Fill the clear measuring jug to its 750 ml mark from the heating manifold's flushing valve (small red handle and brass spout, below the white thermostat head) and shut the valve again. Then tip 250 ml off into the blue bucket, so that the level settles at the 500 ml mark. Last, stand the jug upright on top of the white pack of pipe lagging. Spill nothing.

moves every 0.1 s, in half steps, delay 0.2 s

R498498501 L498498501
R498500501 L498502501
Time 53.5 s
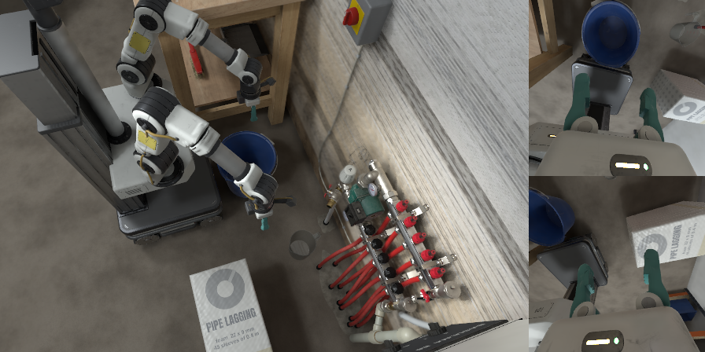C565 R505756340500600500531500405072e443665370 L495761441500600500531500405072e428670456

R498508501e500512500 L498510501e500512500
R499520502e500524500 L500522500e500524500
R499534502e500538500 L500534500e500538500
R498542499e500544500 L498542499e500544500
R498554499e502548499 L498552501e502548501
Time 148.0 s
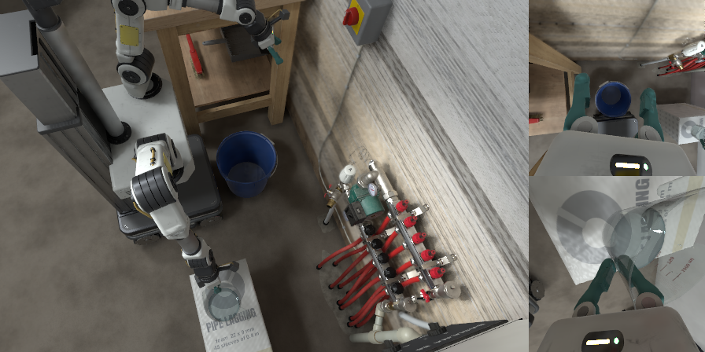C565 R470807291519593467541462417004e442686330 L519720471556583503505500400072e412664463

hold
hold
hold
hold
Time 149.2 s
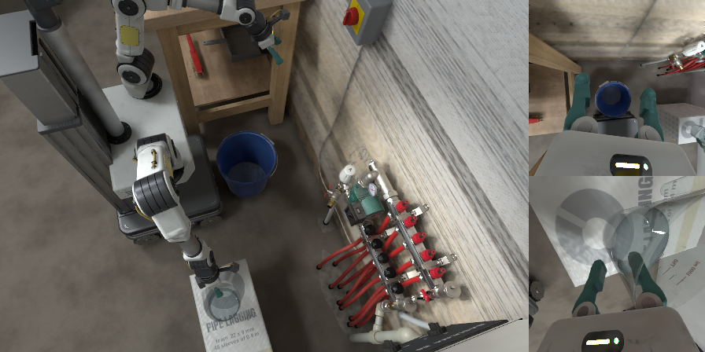C565 R470809291519593468541463417048e442687329 L519720470556583503505500400072e412664463

hold
R500488500
R499472502
R499444502
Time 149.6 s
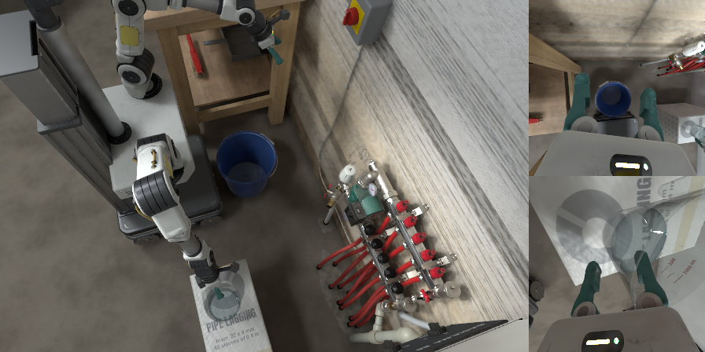C565 R470809291519593468541463417048e442687329 L519720471556583503505500400072e412664463

R498422501
R494406513
R485402531
R475408549
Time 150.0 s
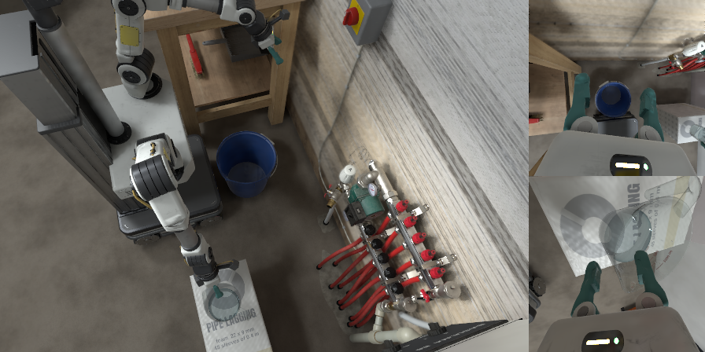C565 R469795292519593468541463417048e441677339 L519720471556583503506500400072e412664463

R470414560
R472432554
R480452540
R487476521
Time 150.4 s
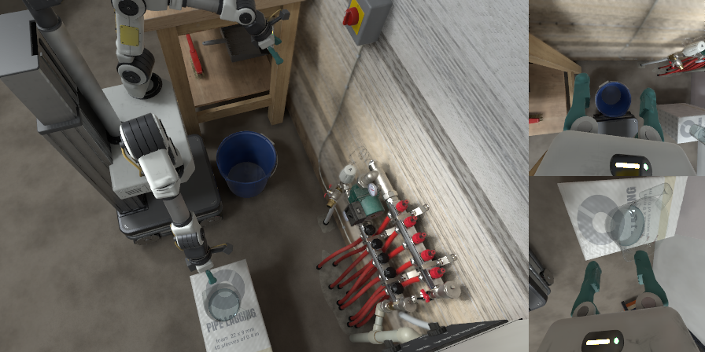C565 R464778302519593467541462417048e435666359 L519720471556583503506500400072e412664463

R495490511
hold
hold
hold
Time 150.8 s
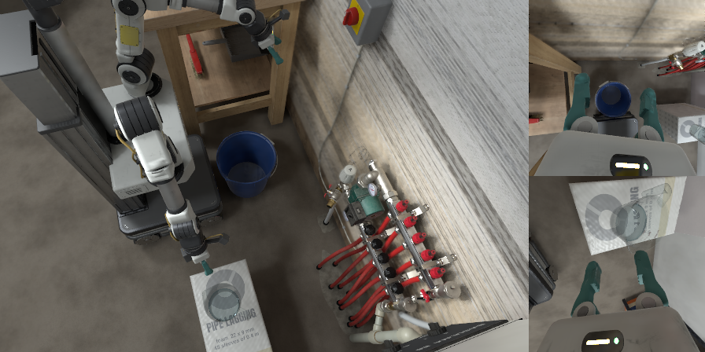C565 R463776305519593468541463417048e433664364 L519720471556583503505500400072e412664463

hold
hold
R498500501
hold
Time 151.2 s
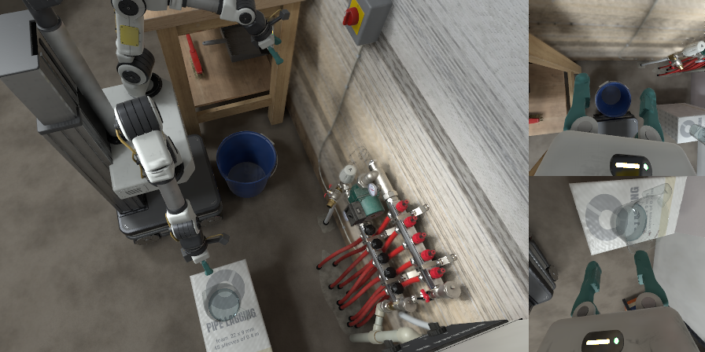C565 R463776305519593468541463417048e434664364 L519720471556583503505500400072e412664463

hold
hold
R500498500
hold
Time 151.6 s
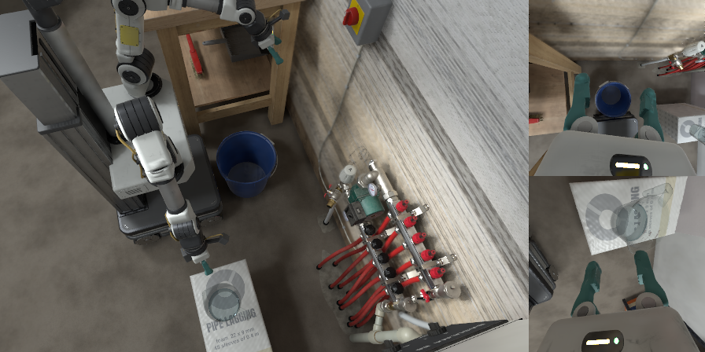C565 R463776305519593468541463417048e434664364 L519720471556583503505500400072e412664463

hold
hold
hold
hold
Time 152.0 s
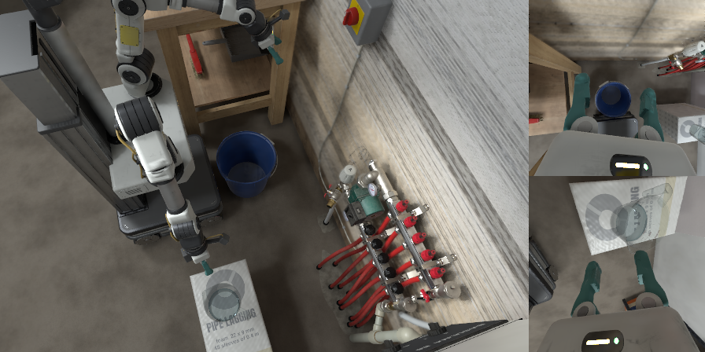C565 R463776305519593468541463417048e434664364 L519720471556583503505500400072e412664463

hold
hold
hold
hold
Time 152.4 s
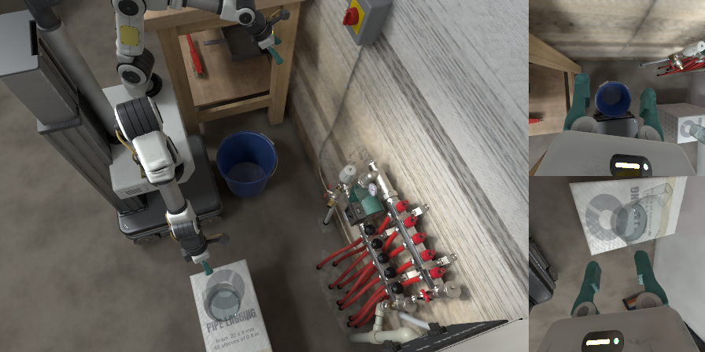C565 R463776305519593468541463417048e434664364 L519720471556583503505500400072e412664463

hold
hold
hold
hold
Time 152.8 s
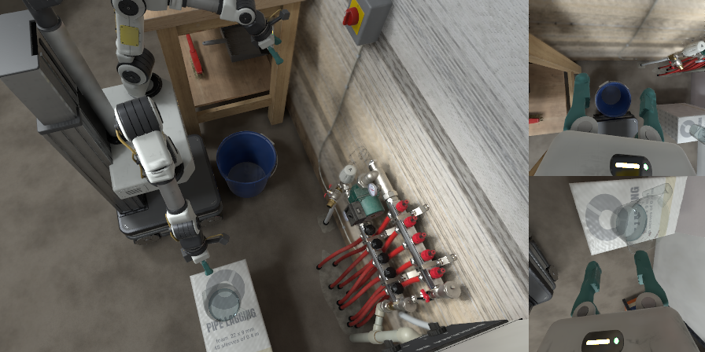C565 R463776305519593468541463417048e434664364 L519720471556583503505500400072e412664463

done
